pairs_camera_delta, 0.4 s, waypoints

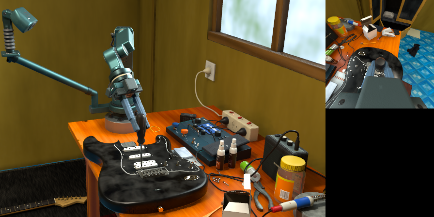R -61 49 1174, 38 88 -28, -82 18 -55, 23. Camera 1359, 3 -94 -34

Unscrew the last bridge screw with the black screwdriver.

position x=+2 y=+2 z=+0 rotation rx=+1.0 ry=-16.3 rz=-4.2 grip=-23
